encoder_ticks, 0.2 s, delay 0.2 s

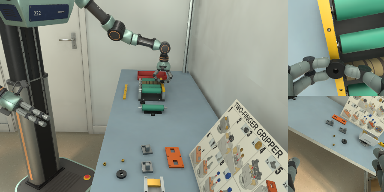R joints -50 67 117 32 1 74, 387 -327 1003, 71 42 -56, 68 -60 41, 126, tips 0 -75 146, 12 74 147, -12 74 147. L joints 26 33 46 30 -78 -9, 489 543 878, 0 0 -100, -97 -24 0, 21, tips 0 21 129, 12 -18 130, -12 -17 130. Torso joints 884. Base. Camera 989 -798 1406, -39 83 -41, 90 44 3
1480,2814,3379,2412,2056,2894,126,0,-75,146,12,74,147,-12,74,147,2342,2424,2572,2392,1162,1946,21,0,21,129,12,-18,130,-12,-17,130,884,0,0,2048

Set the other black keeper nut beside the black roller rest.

1481,2814,3379,2412,2056,2895,126,0,-75,146,12,74,147,-12,74,147,2339,2424,2578,2392,1162,2535,6,0,14,125,12,-13,128,-12,-11,128,884,0,0,2048
